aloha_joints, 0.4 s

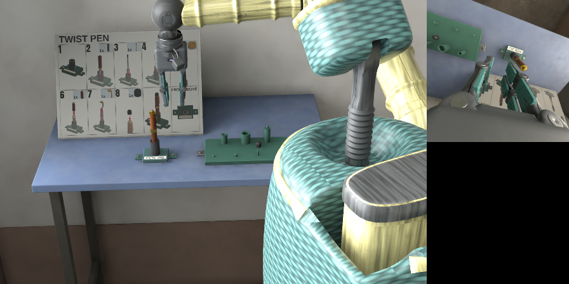R joints 114 17 78 88 113 86 -90, 752 96 180, 0 1 -100, 38 92 0, 28. Torso joints 483. Camera -835 634 1049, 79 -32 -52, -39 -92 -3
[1.987, 0.290, 1.357, 1.528, 1.974, 1.501, -1.568, 0.25, 0.483]

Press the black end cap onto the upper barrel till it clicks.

[1.983, 0.460, 1.319, 1.739, 1.931, 1.453, -1.539, 0.25, 0.483]
